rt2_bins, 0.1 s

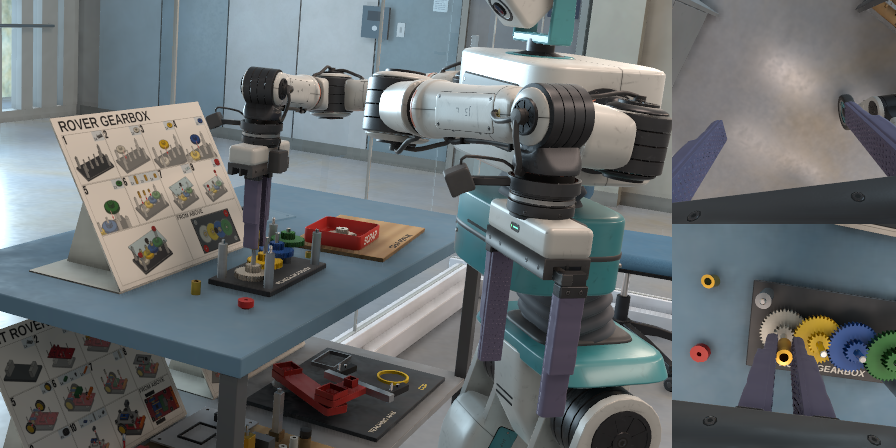R 438 -231 931, 0 0 -100, -64 -77 0, 15. L 314 517 994, 0 0 -100, 0 -100 0, 128. Base. Camera 756 1340 1351, -27 -93 -23, -96 26 8

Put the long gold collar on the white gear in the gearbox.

0 128 128 121 128 128 128 255 128 128 128 128 128 128 0 128 128 128
